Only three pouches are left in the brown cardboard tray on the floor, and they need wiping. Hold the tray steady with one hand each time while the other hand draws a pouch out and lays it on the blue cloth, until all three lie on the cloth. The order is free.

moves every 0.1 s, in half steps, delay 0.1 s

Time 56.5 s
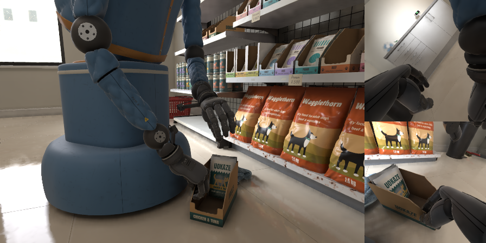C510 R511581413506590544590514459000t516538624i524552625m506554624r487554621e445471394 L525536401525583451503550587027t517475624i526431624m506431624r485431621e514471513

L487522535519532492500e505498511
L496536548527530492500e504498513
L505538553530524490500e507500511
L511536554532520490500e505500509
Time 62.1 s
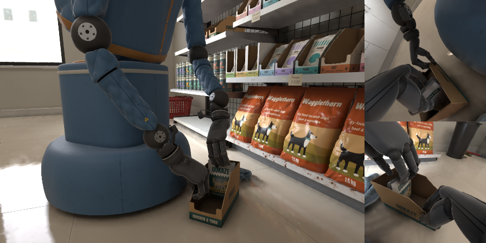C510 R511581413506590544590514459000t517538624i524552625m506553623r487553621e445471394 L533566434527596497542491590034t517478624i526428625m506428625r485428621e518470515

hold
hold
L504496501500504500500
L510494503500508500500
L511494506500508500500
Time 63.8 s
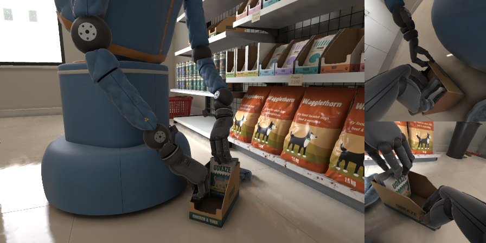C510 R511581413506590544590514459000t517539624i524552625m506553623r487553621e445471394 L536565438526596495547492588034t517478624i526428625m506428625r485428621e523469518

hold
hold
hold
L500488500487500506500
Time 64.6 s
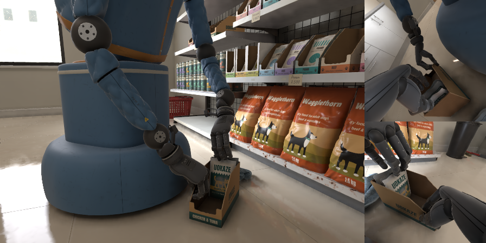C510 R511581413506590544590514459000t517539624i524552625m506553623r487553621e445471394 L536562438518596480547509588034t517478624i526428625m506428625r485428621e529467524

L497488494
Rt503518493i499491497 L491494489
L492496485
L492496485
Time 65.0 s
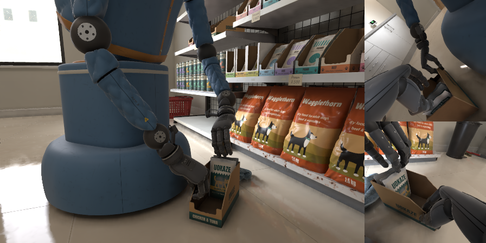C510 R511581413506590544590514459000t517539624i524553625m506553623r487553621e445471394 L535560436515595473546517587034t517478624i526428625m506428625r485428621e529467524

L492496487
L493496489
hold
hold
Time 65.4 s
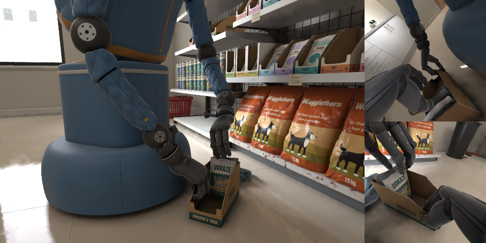C510 R511581413506590544590514459000t517539624i524553625m506553623r487553621e445471394 L534560434515595473546517587034t517478624i526428625m506428625r485428621e529468522

hold
L498498500509500495500t500495500i500505500m500504500r500504500
L496500497517500492500m500505500r500505500
L499498496519500491500m500505500
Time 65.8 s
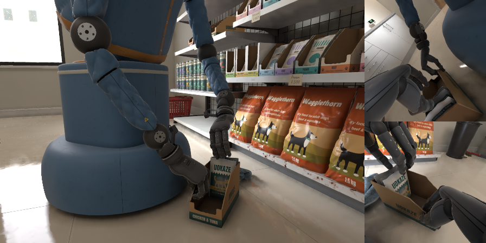C510 R511581413506590544590514459000t517539624i524553625m506554623r487553621e445471394 L534560434517596477547512588030t517476624i526430625m506430625r485430621e530467521

L496502497522500487500t500495499i500503499m500501500
L500510502526498485500t500499500i500501500m500501500
L502512500520498489500
L502514500
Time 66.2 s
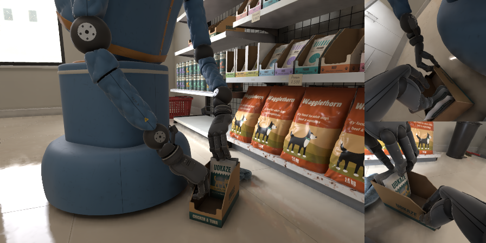C510 R511581413506590544590514459000t517539624i524553625m506554623r487553621e445471394 L534562434524597492547496588022t517472623i525434625m506433625r486433621e524469519

L498514500
L498512498
L497506496
L495500493
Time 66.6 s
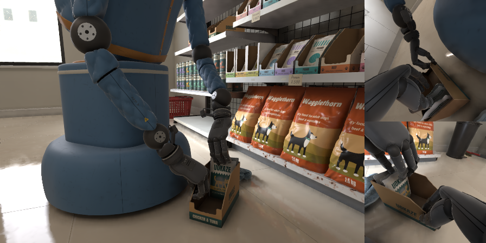C510 R511581413506590544590514459000t517539624i524553625m506554623r487553621e445471394 L534565434527596496546491588023t517473624i525434625m506433625r486433621e523470515

L495498493
L497498496
L497498496
L497496496
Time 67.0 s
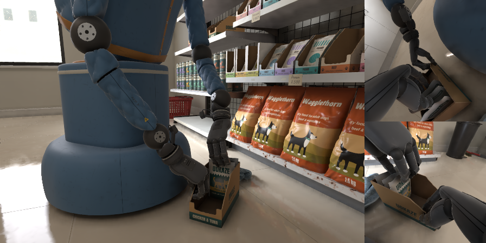C510 R511581413506590544590514459000t517539624i524553625m506554623r487553621e445471394 L533566432527596495546491588023t517473624i525434625m506433625r486433621e522470514

hold
L500494500
L501488504
L503482508
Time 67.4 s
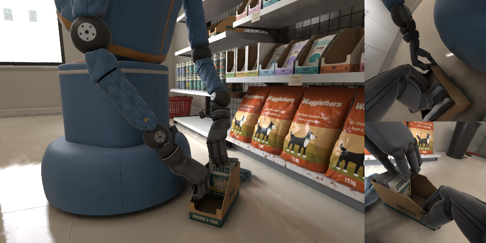C510 R511581413506590544590514459000t517539624i524553625m506554623r487553621e445471394 L533565432527596495546491588023t517473624i525434625m506433625r486433621e522470514

L501480506
Rt502517494 L500478500
L497482492
L492490483
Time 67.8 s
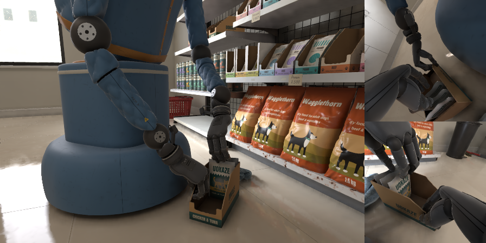C510 R511581413506590544590514459000t517539624i524553625m506554623r487553621e445471394 L533561432527596495546491588023t517473624i525434625m506433625r486433621e521470517

L489496478
L489498480
L494498487
L497498496
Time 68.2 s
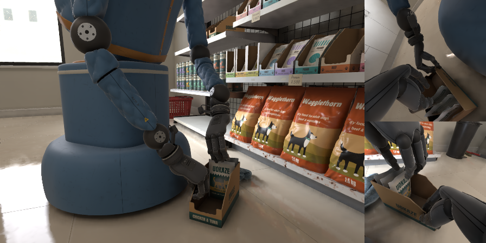C510 R511581413506590544590514459000t517539624i524553625m506554623r487553621e445471394 L531561428527596496546491588023t517473624i525434625m506433625r486433621e520470513

hold
hold
hold
hold
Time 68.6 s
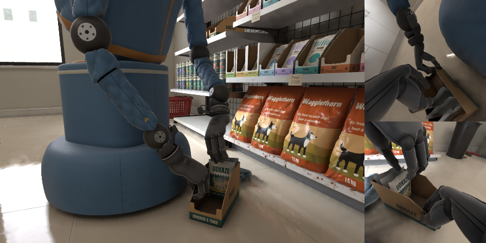C510 R511581413506590544590514459000t517539624i524553625m506554623r487553621e445471394 L531561428527596495546491588023t517473624i525434625m506433625r486433621e520470513

L500508500t500502500i500498500m500498500r500498500
L498520498
L497526496
L497524496
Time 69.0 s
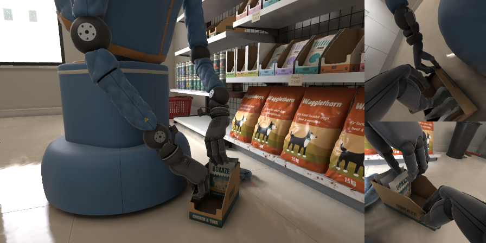C510 R511581413506590544590514459000t517539624i524553625m506554623r487553621e445471394 L531563428527596495546491588026t517474624i525432625m506432625r486432621e520470511

L495524493
L497522492
L497512496
L498500500
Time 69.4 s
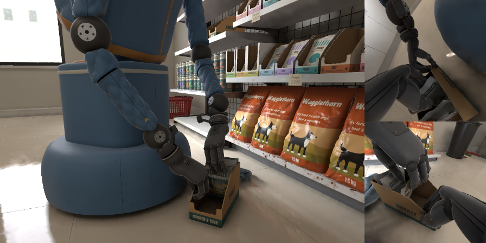C510 R511581413506590544590514459000t517539624i524553625m506554623r487553621e445471394 L530570426527596495546491588027t517475624i525432625m506431625r485431621e521470504

hold
hold
hold
Lt500497500i500504500m500502500r500502500
Lt500494500i499507500m500505500r500505500
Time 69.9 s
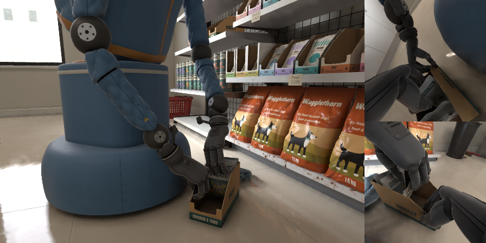C510 R511581413506590544590514459000t517539624i524553625m506554623r487553621e445471394 L530570426527596495546491588027t517475624i525432625m506431625r485431621e521470505

Lt500494500
Lt500495500i499507500m500505500r500505500
Lt500495500i499507500m500505500r500505500
Lt500495500i499507499m500505500r500505500
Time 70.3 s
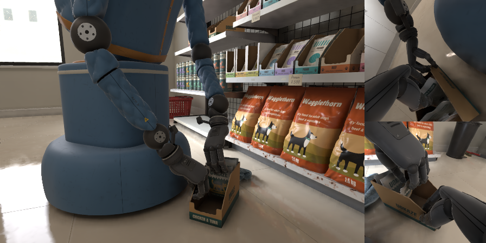C510 R511581413506590544590514459000t517539624i524553625m506554623r487553621e445471394 L530570426527596495546491588015t517469624i525439625m506436625r486436621e521470505

Lt500495500i499508499m500505500r500505500
Lt500495500i499507500m500505500r500505500
Lt500495500m500505500r500505500
Lt500494500i500506499m500505500r500505500
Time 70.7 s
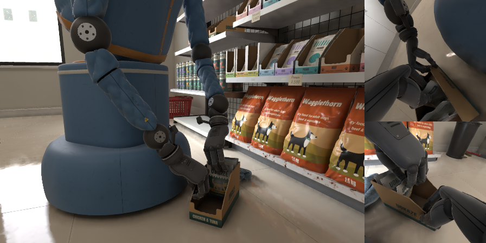C510 R511581413506590544590514459000t517539624i524553625m506554623r487553621e445471394 L530570426527596495546491588002t517463624i524448625m506443625r487443621e521470505

Lt500492499m500505500r500505500
Lt500495499i500503499m500506500r500506500
Lm500507499r501506500
Lt501490497i500505498m500502498
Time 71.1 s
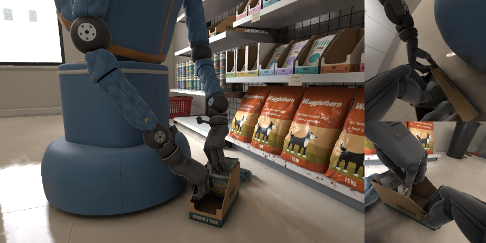C510 R511581413506590544590514459000t517539624i524553625m506554623r487553621e445471394 L530570426527596495546491588000t516464625i524448625m506447626r487448621e521470505

Lt501485496i499507498m500503498
Lt502479493i499510496m500504497
Lt502479493i499511496
hold
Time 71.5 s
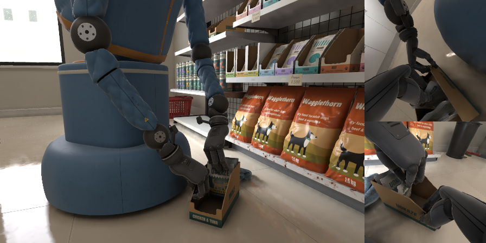C510 R511581413506590544590514459000t517539624i524553625m506554623r487553621e445471394 L530570426527596495546491588000t516464625i524448625m506447625r487452621e521470505

hold
hold
hold
hold
hold
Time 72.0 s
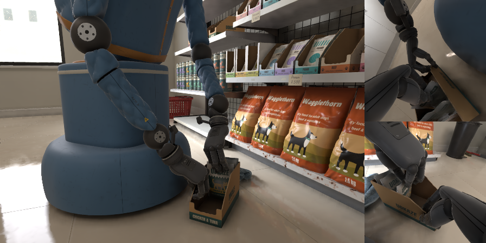C510 R511581413506590544590514459000t517539624i524553625m506554623r487553621e445471394 L530570426527596495546491588000t517464625i524448625m506447625r487452621e521470505

hold
L498496500
L496486497
Rt504517493i499490496m500498499 L497472494
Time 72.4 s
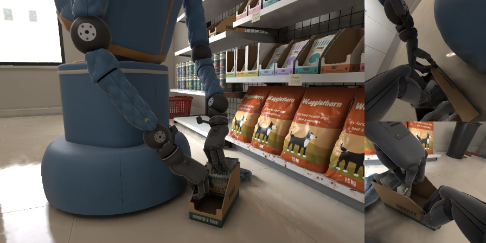C510 R511581413506590544590514459000t517539624i524553625m506554623r487553621e445471394 L530570426527596496546491588000t518464625i524448625m506447625r487452621e521470505

L497454492
L497442496
L497434496
L498428498
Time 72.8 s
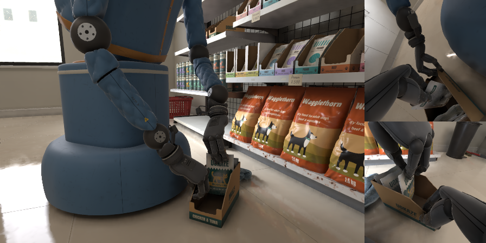C510 R511581413506590544590514459000t517539623i524553625m506554623r487553621e445471394 L529558424527596495546491588000t517463625i524447626m506447625r487452621e518471512

L498420498
L500414498
L500412498
L500414500
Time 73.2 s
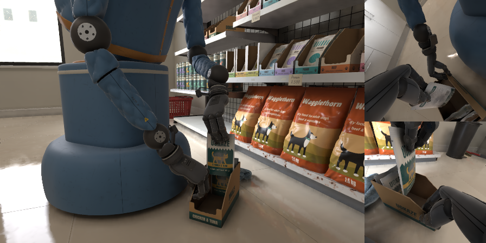C510 R511581413506590544590514459000t517539623i524553625m506554623r487553621e445471394 L529540424527596495546491588000t515463625i524447626m506446626r487452621e518470519

L500428500
L500448500e497498504
L498474500
Rt502517494 L498490500
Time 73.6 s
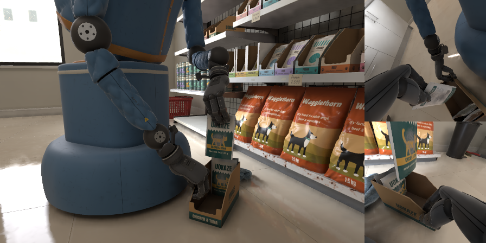C510 R511581413506590544590514459000t517539623i524553625m506554623r487553621e445471394 L529529424527596495546491588000t515463625i524447626m506446626r487452621e517470521

hold
hold
hold
hold
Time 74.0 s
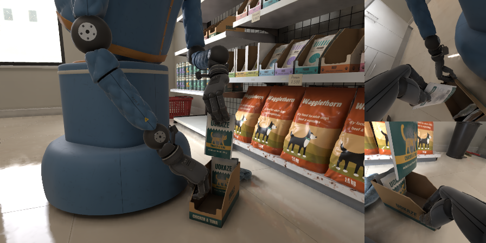C510 R511581413506590544590514459000t517539624i524553625m506554623r487553621e445471394 L529529424527596495546491588000t515463625i524447626m506446626r487452621e517470521

hold
hold
L505498507500510500500
L510498515500520498500
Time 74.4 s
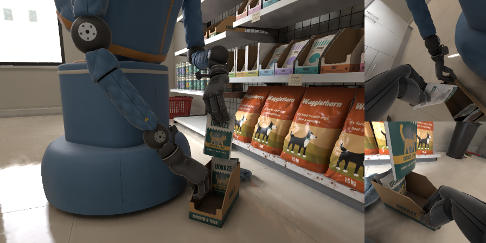C510 R511581413506590544590514459000t517539624i524553625m506554623r487553621e445471394 L529529424527596495549491587000t516463625i524447626m506446625r487452621e519470521

L517498524501528496500
L519498527501534496500
L522500529500538498500
L522500529502538498500
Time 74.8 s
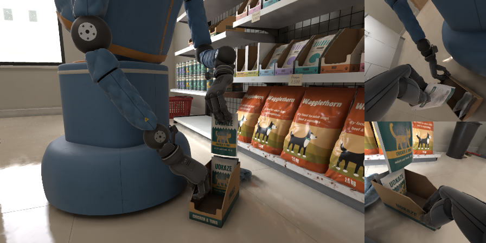C510 R511581413506590544590514459000t517539624i524553625m506554623r487553621e445471394 L533529429527596489565490575000t514463625i524447626m506446625r487452621e527468524

L522500529503536496500
L520500529501536496500
L520500529500538498500
L522502529500538498500
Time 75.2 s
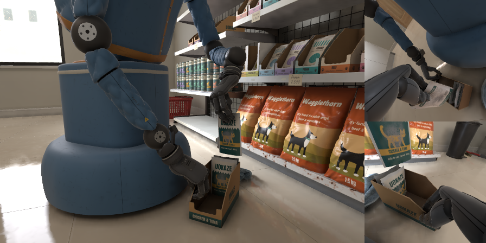C510 R511581413506590544590514459000t517539624i524553625m506554623r487553621e445471394 L538530436525595482585487550000t514461624i524446626m506444627r487452621e540462527

L524508530501536496500
L520514529501536496500
L522518529501536496500
L522522529503538496500
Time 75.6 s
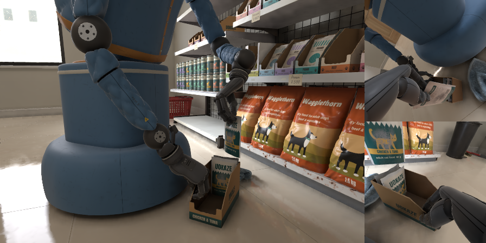C510 R511581413506590544590514459000t517539624i524553625m506554623r487553621e445471394 L543533442522594475596484525000t514461624i524447626m506444627r487452621e547459527

L523522527503538496500
L521522527500536498500
L520524529500536498500
L522524529501538496500
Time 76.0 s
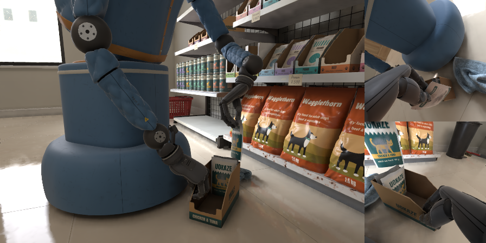C510 R511581413506590544590514459000t517539624i524553625m506554623r487553621e445471394 L547538448517594471598483501000t516463625i524448625m506445626r487452621e550457526

L523522525501538496500
L521524527503538496500
L523522527501536496500
L522524529501536496500
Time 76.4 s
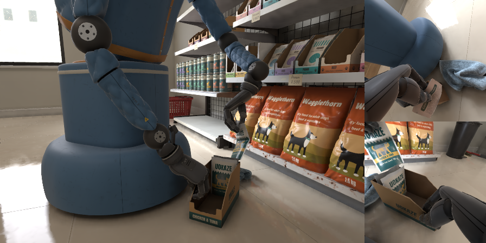C510 R511581413506590544590514459000t517539624i524553625m506554623r487553621e445471394 L552544453510594468594480472000t516463625i524448626m506446625r487452621e553456522

L522526529501536494500
L519530527501536494500
L507544523497526490500
L491560521492514485500
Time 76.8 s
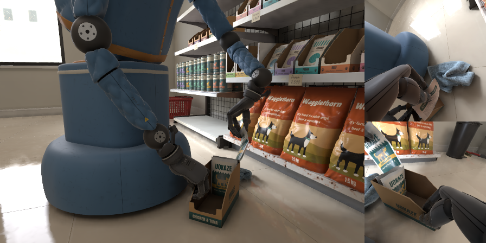C510 R511581413506590544590514459000t517539624i524553625m506554623r487553621e445471394 L557552460506593465581475448000t517463625i524448625m506447625r487452621e554456518

L479566521487504478500
L473560519483500474500
L471542520482500471500
L469526522480500469500
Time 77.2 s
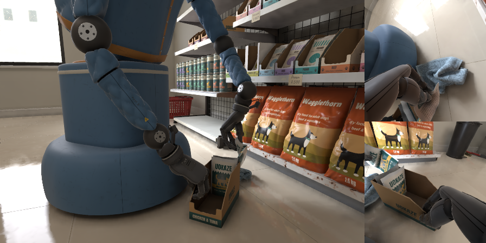C510 R511581413506590544590514459000t517539624i524553625m506554623r487553621e445471394 L552565464522586454574455450000t515462625i524448625m506448624r487452621e547460524

L469520522480500469500
L467518520480500469500
L467520520478500469500
L467526524480500469500
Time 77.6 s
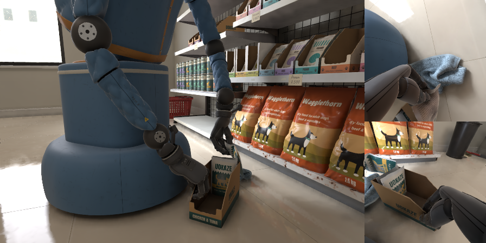C510 R511581413506590544590514459000t517539624i524553625m506554623r487553621e445471394 L546569467538573443563435457000t514460624i524447626m506447625r487452621e540461532

L464536525485500476500
L464544525490500485500
L469548520
L476546517
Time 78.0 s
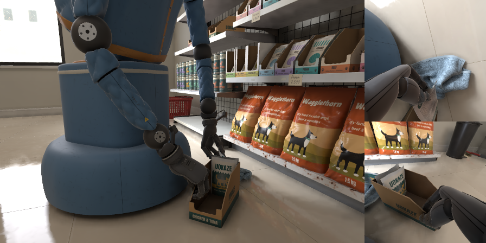C510 R511581413506590544590514459000t517539624i524553625m506554623r487553621e445471394 L539579473548560436552422465000t515461624i524446626m506447625r487452621e523466533

L482536512
L489524509502500500500
L496510503
L500502500
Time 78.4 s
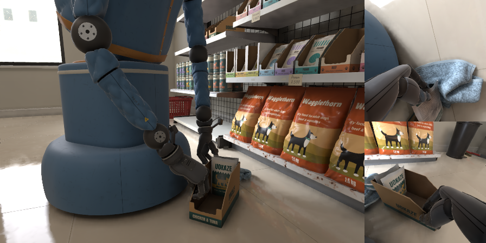C510 R511581413506590544590514459000t517539624i524553625m506554623r487553621e445471394 L536585474548561436552422465000t515461624i524447626m506447625r487452621e520468527

hold
hold
L500496500
hold
hold
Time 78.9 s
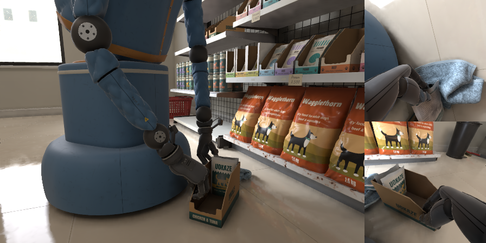C510 R511581413506590544590514459000t517539624i524553625m506554623r487553621e445471394 L536586474548561437552422464000t516461624i524447626m506447625r487452621e520468527

hold
hold
hold
hold
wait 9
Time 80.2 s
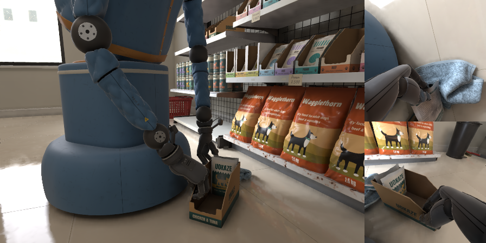C510 R511581413506590544590514459000t517539624i524553625m506554623r487553621e445471394 L536586475548561437552422464000t516461624i524446626m506447625r487452621e520468527

hold
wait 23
L500498502
L500500512495500493500
L499502524491500489500
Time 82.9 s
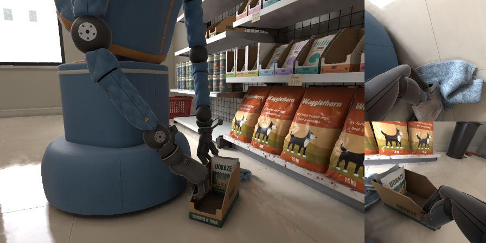C510 R511581413506590544590514459000t517539624i524553625m506554623r487553621e445471394 L536586475548560436551422465000t516461624i524446626m506447625r487452621e518468528

L494504529493500491500
L496506530497500494500
L496508528499500496500
L497508524
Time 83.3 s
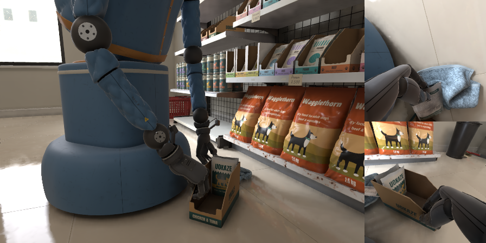C510 R511581413506590544590514459000t517539624i524553625m506554623r487553621e445471394 L536587481551554434546417468000t516462625i524447626m506448625r487452621e511469528

L498502514
L501498506500498500500
hold
hold
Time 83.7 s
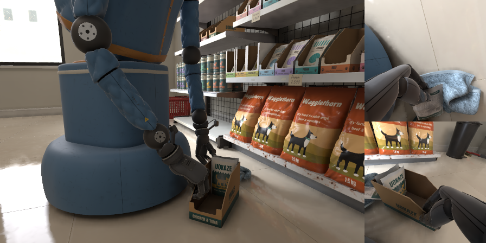C510 R511581413506590544590514459000t517539624i524553625m506554623r487553621e445471394 L536588483552554434546417469000t515462625i524448625m506448625r487452621e511469528

hold
hold
hold
Rt504517494
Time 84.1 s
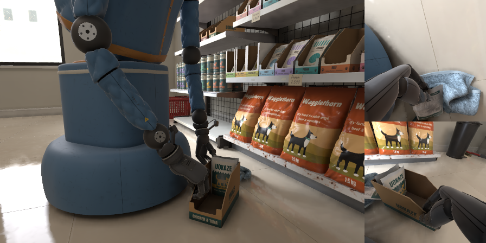C510 R511581413506590544590514459000t517539624i524553625m506554623r487553621e445471394 L536588483552554434546417469000t515462625i524449625m506447625r487452621e511469528

hold
hold
hold
hold
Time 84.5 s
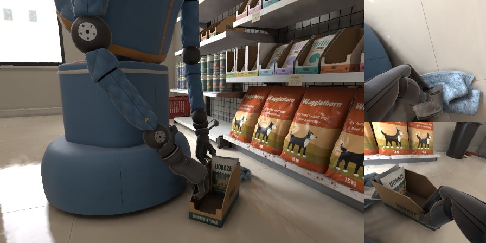C510 R511581413506590544590514459000t517539624i524553625m506554623r487553621e445471394 L536588483552554434546417469000t515462625i524448625m506447626r487452621e511469528

hold
hold
hold
hold
hold
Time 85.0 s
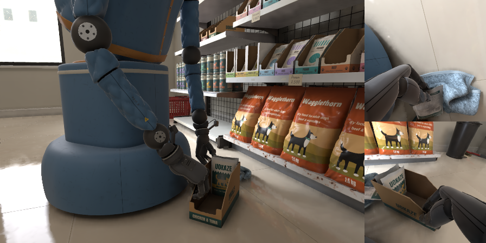C510 R511581413506590544590514459000t518539624i524553625m506554623r487553621e445471394 L536588483552554434546417469000t515462625i524449625m506447625r487452621e511469528

hold
hold
hold
hold
